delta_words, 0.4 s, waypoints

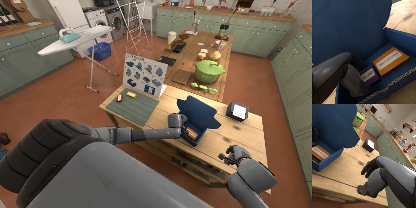R 368 584 116, 0 100 -1, 66 0 75, 33, tips 17 22 124, 26 72 124, 6 72 125, -13 40 67. L 183 699 352, 0 100 -1, -66 -1 -75, 54, tips 17 -8 123, 26 -78 124, 6 -79 125, -14 -43 56. Head 28 52. Camera 1502, 0 78 62, 100 0 0

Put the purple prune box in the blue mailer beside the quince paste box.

R right 0 close 1t500500500i500500500m500500500r500500500 L left 1 up 22 open 24t500512500i501485500m500485500r500501505 E499500
